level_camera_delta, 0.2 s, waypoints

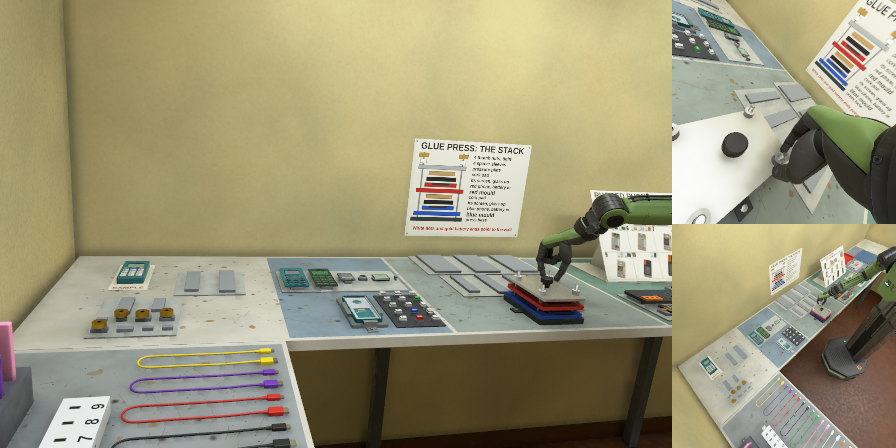R 600 397 1276, -2 100 1, -68 -2 74, 12, tips 15 28 125, 15 65 126, 7 43 72, -10 40 65. Base. Camera 478, 2 23 97, 100 -7 0

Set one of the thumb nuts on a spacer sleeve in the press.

R500489500500503500504t500496500i500505500m499500502r500500500 B500500500
